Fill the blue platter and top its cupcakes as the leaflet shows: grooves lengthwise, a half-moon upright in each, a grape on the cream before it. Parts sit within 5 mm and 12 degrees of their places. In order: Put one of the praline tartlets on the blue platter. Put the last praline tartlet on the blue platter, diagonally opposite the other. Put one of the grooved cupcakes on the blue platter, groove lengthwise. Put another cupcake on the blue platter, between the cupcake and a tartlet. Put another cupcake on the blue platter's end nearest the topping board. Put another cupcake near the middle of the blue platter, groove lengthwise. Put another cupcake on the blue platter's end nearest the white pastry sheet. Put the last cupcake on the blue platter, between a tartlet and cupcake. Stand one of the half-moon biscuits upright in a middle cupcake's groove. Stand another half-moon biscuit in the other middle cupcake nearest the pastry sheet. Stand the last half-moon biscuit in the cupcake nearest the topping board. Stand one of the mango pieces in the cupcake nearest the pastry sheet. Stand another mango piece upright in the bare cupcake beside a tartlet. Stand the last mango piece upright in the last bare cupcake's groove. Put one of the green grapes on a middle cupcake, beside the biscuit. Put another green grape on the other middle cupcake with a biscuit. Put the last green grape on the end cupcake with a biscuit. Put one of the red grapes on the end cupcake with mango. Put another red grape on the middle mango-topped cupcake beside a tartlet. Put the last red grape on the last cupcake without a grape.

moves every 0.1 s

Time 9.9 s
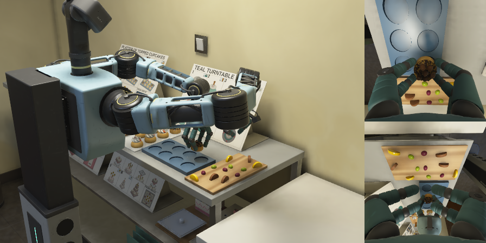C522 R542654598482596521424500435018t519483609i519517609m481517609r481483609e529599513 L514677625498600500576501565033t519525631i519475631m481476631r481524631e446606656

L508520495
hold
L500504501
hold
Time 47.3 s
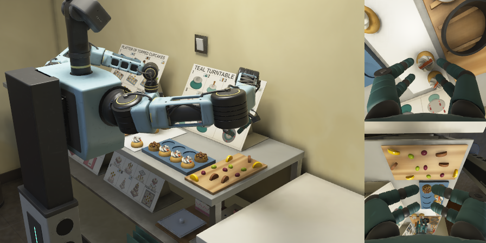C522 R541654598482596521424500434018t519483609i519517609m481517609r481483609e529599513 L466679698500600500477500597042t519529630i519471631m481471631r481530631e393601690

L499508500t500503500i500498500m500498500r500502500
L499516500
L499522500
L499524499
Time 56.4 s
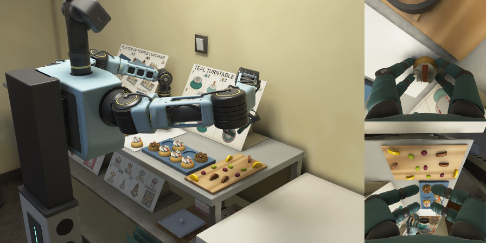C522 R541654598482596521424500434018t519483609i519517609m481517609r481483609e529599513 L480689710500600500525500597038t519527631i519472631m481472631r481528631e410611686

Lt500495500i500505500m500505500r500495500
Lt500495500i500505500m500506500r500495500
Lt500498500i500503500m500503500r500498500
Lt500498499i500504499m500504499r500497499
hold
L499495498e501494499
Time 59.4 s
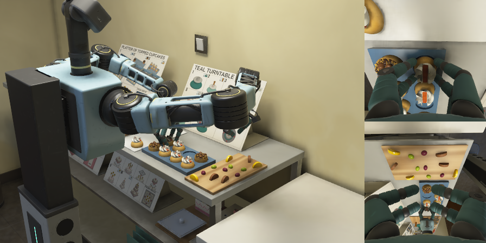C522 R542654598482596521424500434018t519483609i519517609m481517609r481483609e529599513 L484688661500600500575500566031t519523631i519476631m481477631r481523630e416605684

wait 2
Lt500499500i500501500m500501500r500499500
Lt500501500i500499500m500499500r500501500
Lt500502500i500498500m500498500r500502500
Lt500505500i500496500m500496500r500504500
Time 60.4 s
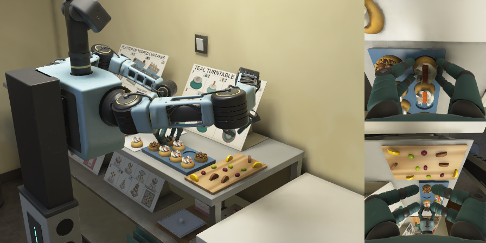C522 R541654598482596521424500434018t519483609i519517609m481517609r481483609e529599513 L484688661500600500575500566040t519528631i519472631m481472631r481528631e416605684

L499495500i500499500
L499486500
L495475500500499500500m500499500r500501500
L487468500500496500500t500501500
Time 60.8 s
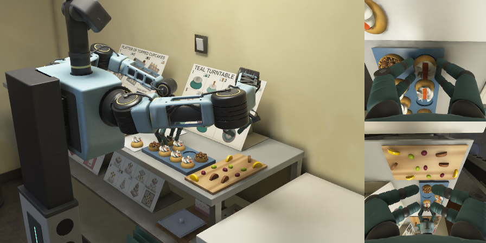C522 R542654598482596521424500434018t519483609i519517609m481517609r481483609e529599513 L484685661500600500575500566042t519528631i519471631m481472631r481528631e415604684

L471470501500490500500
L449481501500481500500
L432491502500475501500
L423497502500471501500
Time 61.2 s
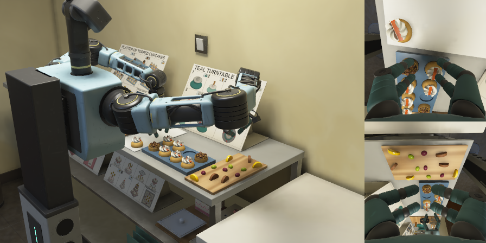C522 R542654598482596521424500434018t519483609i519517609m481517609r481483609e529599513 L474677661501600501566499575042t519529631i519471631m481471631r481529631e402599688

L431501502499474501500
L449506500499481501500
L470508499499489501500
L486506499
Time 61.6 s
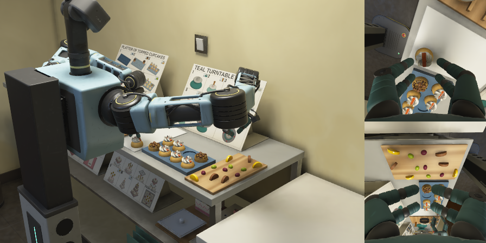C522 R541654598482596521424500434018t519483609i519517609m481517609r481483609e529599513 L453678662501600500542499591042t519529631i519471631m481471631r481529631e385601690

hold
hold
hold
hold
hold
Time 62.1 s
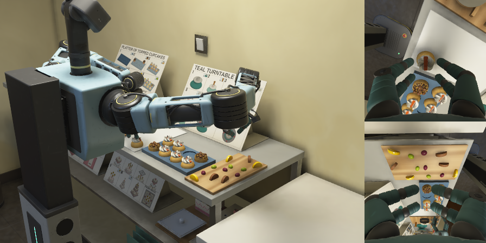C522 R541654598482596521424500434018t519483609i519517609m481517609r481483609e529599513 L451679662500600500541500591042t519529631i519471631m481471631r481529631e384601690

L499508500t500502500i500498500m500497500r500503500e504499500
L499516500
L499523501
L499524500
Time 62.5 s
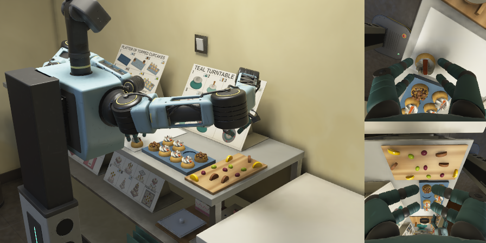C522 R541654598482596521424500434018t519483609i519517609m481517609r481483609e529599513 L452684662500600500541500591045t519531631i519469631m481469631r481531631e385602690

L499520500
L499514500
L499508499
hold
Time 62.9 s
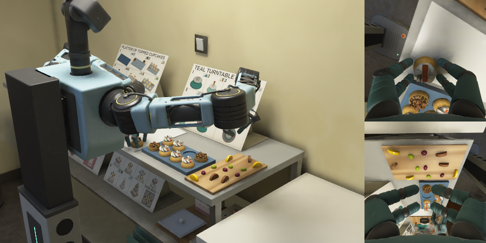C522 R541654598482596521424500434018t519483609i519517609m481517609r481483609e529599513 L451689662500600500541500591046t519531631i519469631m481469631r481531631e387604690

hold
hold
Lt500495500i500504500m500505500r500495500
Lt500490500m500510500r500490500
Lt500496500i500505500m500506500r500494500
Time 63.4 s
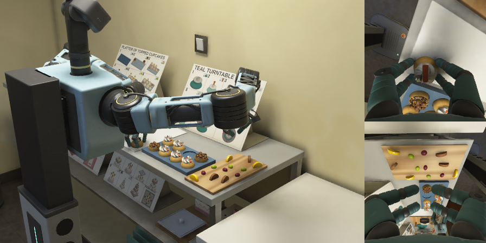C522 R541654598482596521424500434018t519483609i519517609m481517609r481483609e529599513 L452689662500600500541500591036t519525631i519472631m481474631r481526631e387604690

Lt500496500i500504500m500504500r500496500
Lt500501500i500504500m500499500r500497500
Li500504500
Lt500498500i500503500m500503500
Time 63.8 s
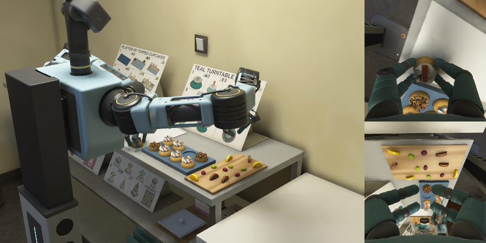C522 R541654598482596521424500434018t519483609i519517609m481517609r481483609e529599513 L452689662500600500541500591034t519525631i519475631m481474631r481524631e387604690

Li500503499m500505499r500497499
L499498500
L499491500i500503499
L502481498
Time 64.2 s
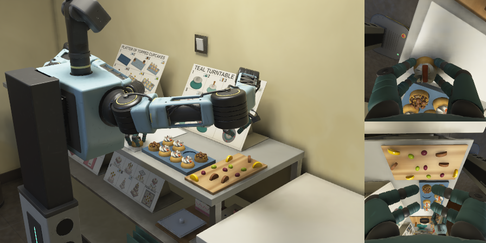C522 R541654598482596521424500434018t519483609i519517609m481517609r481483609e529599513 L452688662500600500541500591032t519524631i519476631m481476631r481524631e386604690

L514469493500503500500m500502500
L528463486500506500500
L547469477500511500500
L562480469500514500500e568488488
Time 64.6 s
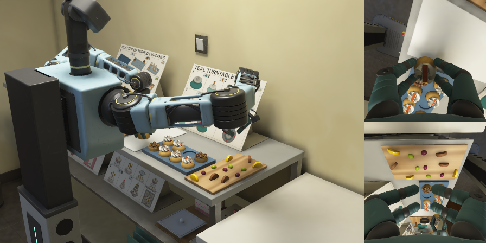C522 R541654598482596521424500434018t519483609i519517609m481517609r481483609e529599513 L462677658500600500548500588031t519524631i519476631m481476631r481523630e393600690

L571491464500517500500e579494480
L575496462500518500500
L576499462500518499500r500498500
L574500462500517498500
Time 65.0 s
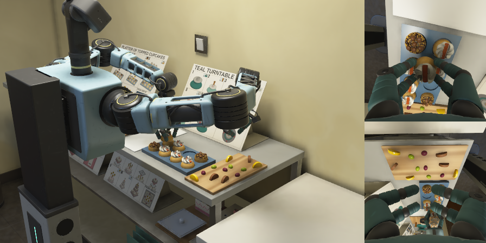C522 R542654598482596521424500435018t519483609i519517609m481517609r481483609e529599513 L486676646498600500564501577031t519523631i519476631m481476631r481523630e419599682

L567505466500516498500
L557510470500514498500
L539517480500510498500i500502500
L523521489
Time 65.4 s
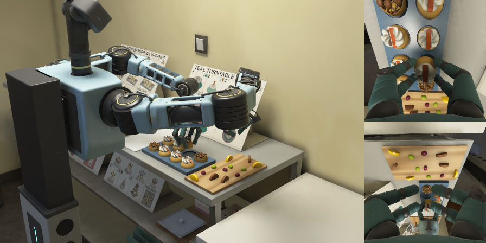C522 R542654598482596521424500435018t519483609i519517609m481517609r481483609e529599513 L504679636499600500575501566031t519523631i519476631m481476631r481523631e437604669

L509517496
Lm500502499
Lt500498499
hold
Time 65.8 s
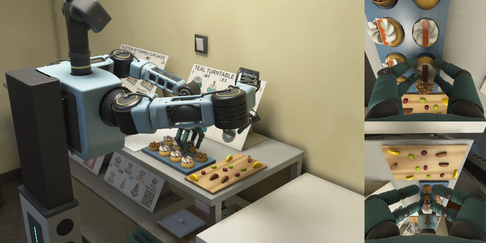C522 R541654598482596521424500434018t519483609i519517609m481517609r481483609e529599513 L506683636500600500575500566030t519523631i519476631m481476630r481523631e439607666

hold
Lt500499500
hold
hold
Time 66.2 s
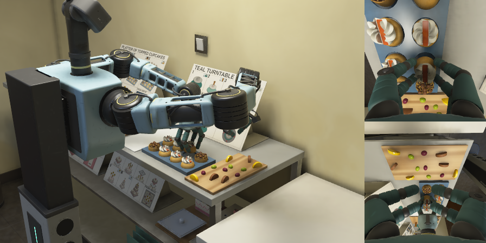C522 R542654598482596521424500434018t519483609i519517609m481517609r481483609e529599513 L506683636500600500575500566030t519523631i519476631m481477630r481523631e439607667

L498499501m500502500
hold
hold
L498500501
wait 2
L498504500500501500500
L498508500
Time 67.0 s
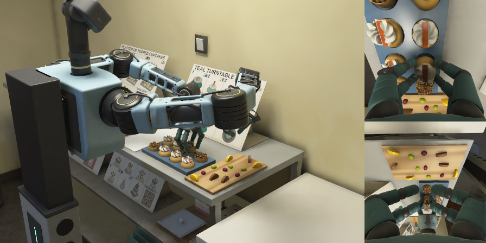C522 R542654598482596521424500434018t519483609i519517609m481517609r481483609e529599513 L506683636500600500576500566030t519523631i519476631m481477631r481523631e439607667

L499511500
L499512500500501500500
L499510499
L498507499
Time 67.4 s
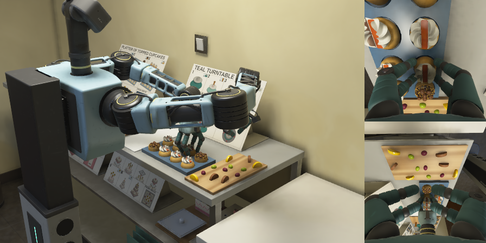C522 R542654598482596521424500434018t519483609i519517609m481517609r481483609e529599513 L506687636500600500576500565030t519523631i519476631m481477631r481523631e439609666

L498504500
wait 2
Li500501500m500501500
Lt500499500r500499500
Lt500501500i500499500m500499500r500501500
Lt500504500i500496500m500497500r500504500
Lt500505500i500495500m500495500r500505500
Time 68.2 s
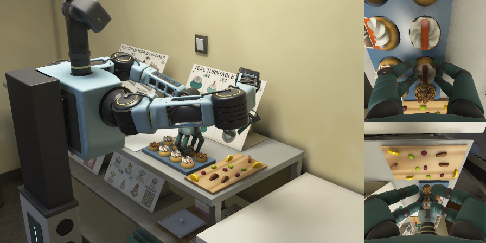C522 R542654598482596521424500434018t519483609i519517609m481517609r481483609e529599513 L506688636500600500576500565033t519524631i519475631m481476631r481524631e439610666

Lt500504500
Lt500504500i500495500m500495500r500504500
Lt500505500r500504500
L499500500t500505501i500494501m500494501r500505501
hold
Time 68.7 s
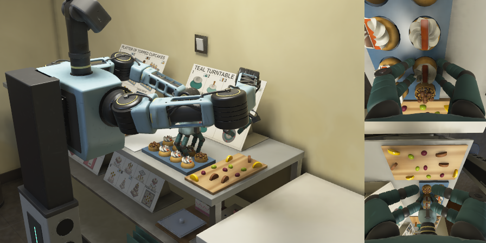C522 R542654598482596521424500434018t519483609i519517609m481517609r481483609e529599513 L506688636500600500576500565041t519529630i519472630m481472630r481528630e439610666

L499499500i500496501r500503501
L499493500
R500499502500501500500 L498483500t500499500i500498500r500502500
R505499508500507500500 L495465502i500501500m500501500r500501500
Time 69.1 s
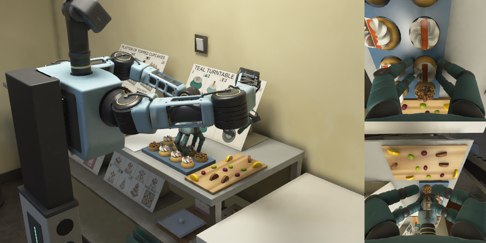C522 R542654598482596521424500435018t519483609i519517609m481517609r481483609e529599513 L506686636500600500576500565045t519530631i519468631m481469631r481530631e439609666

R512500518500516500500 L489449507i500502500r500499500
R524506536500530499500 L475438518
R535515551500543499500e507497547 L461433530
R542533562500552499500e506503560 L447438541
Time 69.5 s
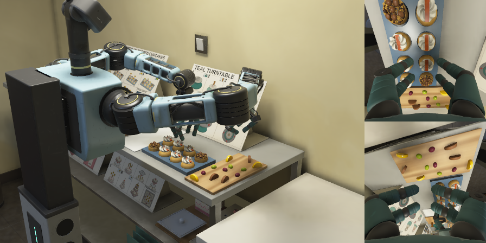C522 R549656607488596525409499458018t519483609i519517609m481518609r481483609e530598522 L500668641501600501576499564043t519529631i519470631m481470631r481530631e431599673

R543549563500553499500e503513568 L438448548t500501500
R535563550501543499500e500523560 L434465550
R524566534501530498500e497528546 L432481550
R513556518502517498500e497525530 L432492550
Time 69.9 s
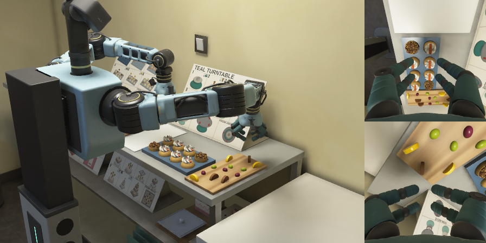C522 R562674625500596526400498507019t519483609i519518609m481518609r481482609e531604542 L480655657502600500576499564043t519530631i519470631m481470631r481529631e408593685

R505542507 L432497550
R501525501 L433499549e426509508
L436500546e430511502
L448500538e445510498
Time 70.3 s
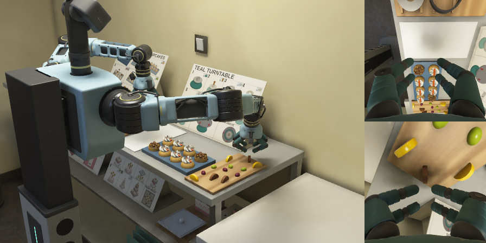C522 R563685627503596527401499514019t519483609i519518609m481518609r481482609e531609545 L459654673501600500576499565043t519530631i519470631m481470631r481529631e383595689

L462500527
L478500516
hold
hold
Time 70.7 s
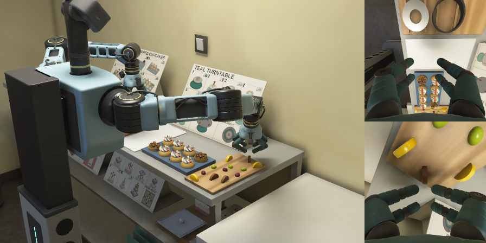C522 R563685627504596528401500514019t519483609i519518609m481518609r481482609e531609545 L449654681501600500576500564043t519530631i519470631m481470631r481529631e372598688

hold
hold
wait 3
L500499498
hold
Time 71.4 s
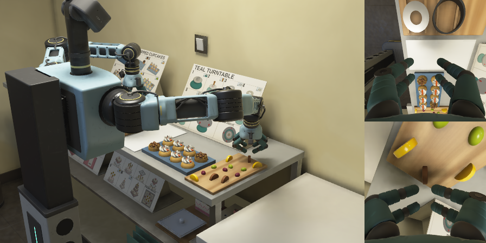C522 R563685627504596528401500514019t519483609i519518609m481518609r481482609e531609545 L449654681500600500576500565043t519530631i519470631m481470631r481529631e372598688

hold
hold
hold
R499506499
R499513499500499500500
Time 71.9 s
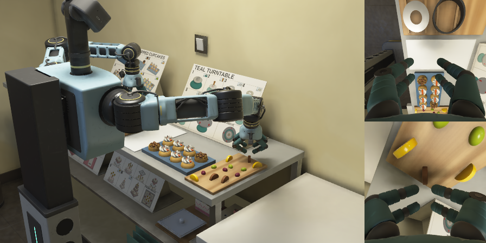C522 R563686627504596528401500514019t519483609i519518609m481518609r481482609e531609546 L449654681500600500576500564043t519530631i519470631m481470631r481529631e373598688

R499516499
R499514499
R499508499
hold
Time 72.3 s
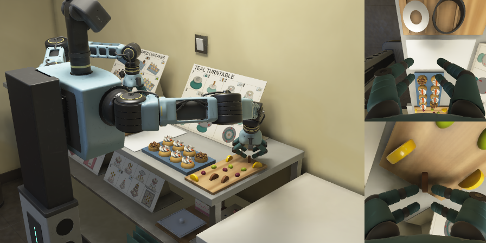C522 R563691627503596528401500513019t519483609i519518609m481518609r481482609e530612547 L449654681500600500576500565043t519530631i519470631m481470631r481529631e373598688

hold
hold
Rt500505500i500495500m500495500r500505500
hold
Rt500505500i500495500m500495500r500505500
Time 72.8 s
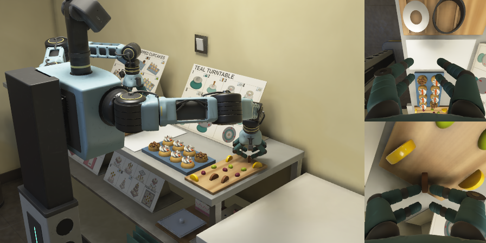C522 R563691627503596528401500513012t519486609i519514609m481515609r481486609e530612547 L449654681500600500576500565043t519530631i519470631m481470631r481529631e373598688

hold
Ri500498499m500498499r500502499
Ri500498499m500498499r500502499
R498494499500499500500t500501499
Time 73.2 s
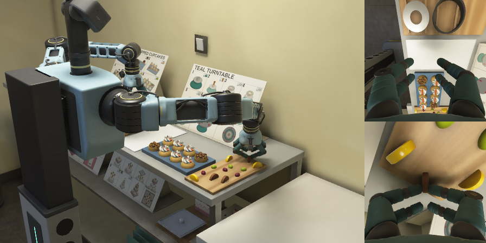C522 R563691627503596528401500513007t519488609i519512609m481511608r481489608e530612547 L449654681500600500576500565043t519530631i519470631m481470631r481529631e373598688

R497484500
R486475504500495500500
R469470510500490500500t500501500
R448474517500483500500e499482504
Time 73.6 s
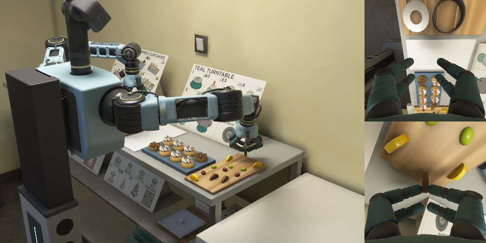C522 R557683629502596528400500506007t519489608i519512608m481511608r481489608e531609545 L449654681500600500576500565043t519530631i519470631m481470631r481529631e373598688

R432483523500477500500 L499500499
R421492527500474500500
R415497529500472500500m500499500r500501500
R414499529500471501500e491500530
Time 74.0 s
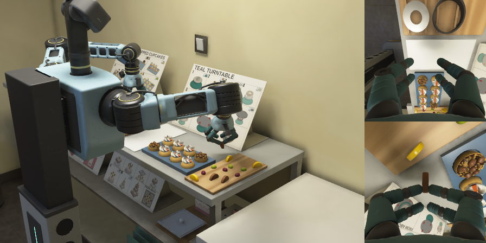C522 R532680639495596527403501477007t519489609i519512608m481510608r481490608e530605549 L449654681500600500576500565043t519530631i519470631m481470631r481529631e373598688

R413500529500471501500e488501535
R414500528500471501500e484500541
R414499528500471501500
R425499525500475501500
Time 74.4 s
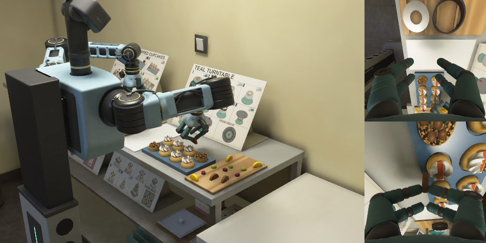C522 R504680649486596523415500447007t519489609i519512608m481510608r481490608e525604562 L449654681500600500576500565043t519530631i519470631m481470631r481529631e373598688

R440499519500480500500
R461500512501487500500
R480499505
hold
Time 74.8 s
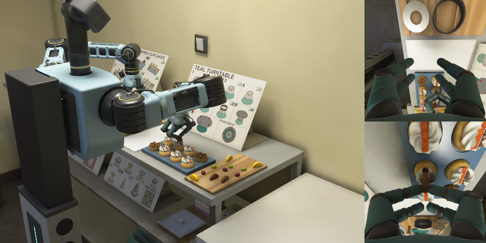C522 R491680653483596521424501435007t519489609i519512608m481510608r481490608e520606570 L449654681500600500576500565043t519530631i519470631m481470631r481529631e373598688

R498499499500499501500
hold
hold
hold
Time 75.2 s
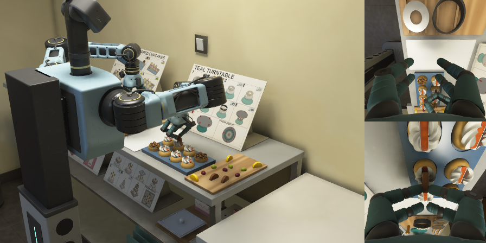C522 R491680653482596521424500435007t519489609i519512608m481510608r481490608e520606570 L449654681500600500576500565043t519530631i519470631m481470631r481529631e373598688

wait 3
R501500498
hold
hold
R500499498
hold
hold
R500502499
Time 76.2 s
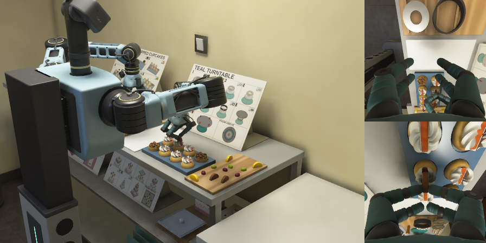C522 R491680653482596521424500435007t519489609i519512608m481510608r481490608e520606570 L449654681500600500576500565043t519530631i519470631m481470631r481529631e373598688

R500506499
R500509499
R500509499
R500507498
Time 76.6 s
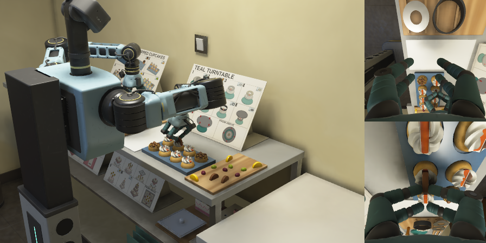C522 R491683653482596521424500435007t519489609i519512608m481510608r481490608e520608570 L449654681500600500576500565043t519530631i519470631m481470631r481529631e373598688

R500505498
hold
hold
hold
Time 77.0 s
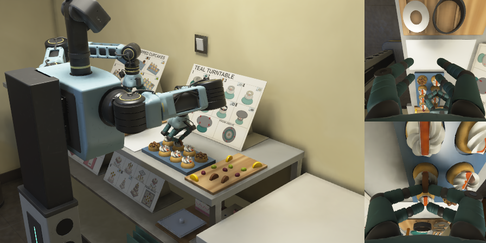C522 R492684653482596521424500435007t519489609i519512608m481510608r481490608e520609570 L449654681500600500576500565043t519530631i519470631m481470631r481529631e373598688

hold
Ri500499500
Ri500499500
Rt500498500i500502500m500502500r500498500
Rt500495500i500505500m500505500r500495500
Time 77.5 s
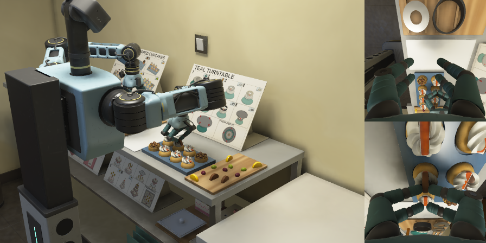C522 R491684653482596521424500435007t519488609i519512609m481510608r481490608e520609570 L449654681500600500576500565043t519530631i519470631m481470631r481529631e373598688

Rt500494500i500506500m500507500r500493500
Rm500506501r500494501
Ri500502500
hold
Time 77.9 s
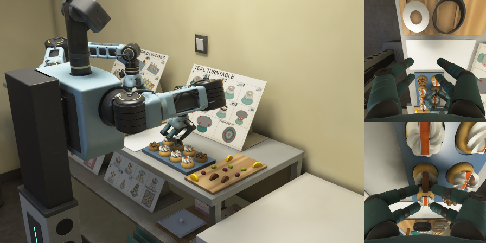C522 R491684653482596521424500435018t519483609i519517609m481517609r481483609e520609570 L449654681500600500576500565043t519530631i519470631m481470631r481529631e373598688

R501496497500502500500
R503490493500504500500
R511487480500513500500e511485482
R522490462501526500500e519477464
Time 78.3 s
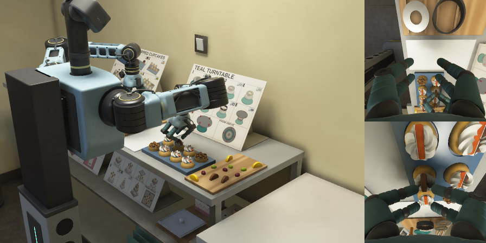C522 R493681650484596522419500441018t519483609i519517609m481517609r481483609e522607568 L449654681500600500576500565043t519530631i519470631m481470631r481529631e373598688

R533494444500539500500
R540498432500548500500
R544499425500553501500
R545499423500555501500
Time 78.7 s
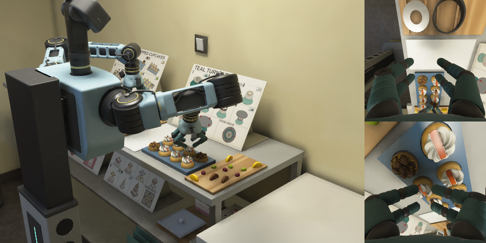C522 R507681628498596528400500491019t519483609i519517609m481517609r481483609e529599549 L449654681500600500576500565043t519530631i519470631m481470631r481529631e373598688

R545499422499556501500e508493427
R545500422499556500500e502498428
R543501426499555500500e497509431
R541502430499552500500e492516436
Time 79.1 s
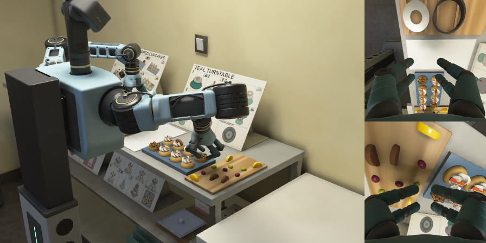C522 R520681606512596526410499544019t519483609i519517609m481517609r481483609e531598524 L449654681500600500576500565043t519530631i519470631m481470631r481529631e373598688

R534506443499542500500e491517451
R524513461499529500500e494514470
R513515478499516500500e497512488
R506512490
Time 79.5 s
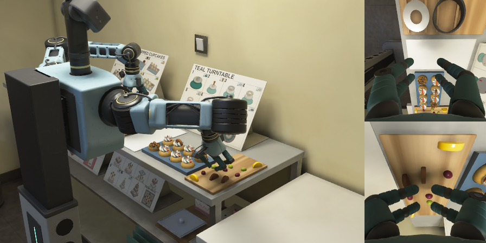C522 R530684591520596519434499576019t519483609i519517609m481517609r481483609e528603510 L449654680500600500576500565043t519530631i519470631m481470631r481529631e373598688

R502506496499503499500
R500501498
hold
hold
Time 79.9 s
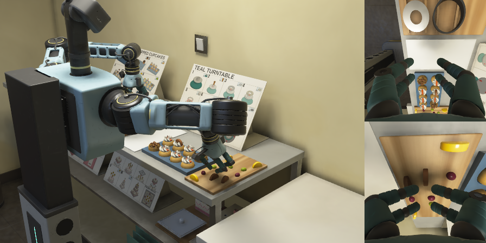C522 R530685590521596518436500577019t519483609i519517609m481517609r481483609e528604510 L449654680500600500576500565043t519530631i519470631m481470631r481529631e373598688

hold
hold
R499500500
hold
R498499500
R499499500
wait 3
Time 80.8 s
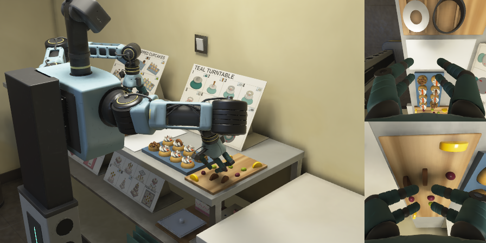C522 R530685591521596518436500577019t519483609i519517609m481517609r481483609e528604510 L449654681500600500576500565043t519530631i519470631m481470631r481529631e373598688

R499507499
R500514499
R500516499
R500514500
